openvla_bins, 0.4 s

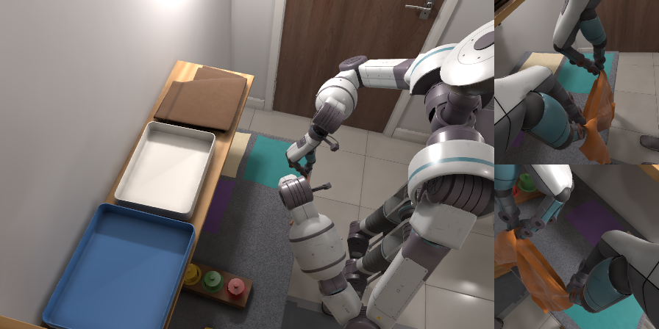R 210 23 1583, 24 62 75, -97 20 14, 0, tips 19 49 153, 30 60 154, 6 59 154. L 172 131 1491, 24 61 76, 35 67 -65, 0, tips 21 -47 153, 30 -63 155, 6 -60 154. Base. Camera 1522, 4 -58 -82

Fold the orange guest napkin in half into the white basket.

130 129 129 128 128 128 0 128 128 128 128 128 128 128 128 128 130 129 129 128 128 128 0 128 128 128 128 128 128 128 128 128 128 128 128
